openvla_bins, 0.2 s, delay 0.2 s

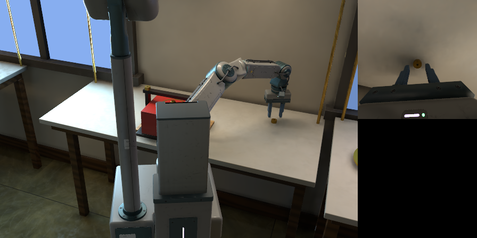R 451 -21 1828, 0 87 50, -100 1 -1, 42. Base. Camera 939, 0 -87 -50

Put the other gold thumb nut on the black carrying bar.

128 133 131 128 128 128 96 128 128 128
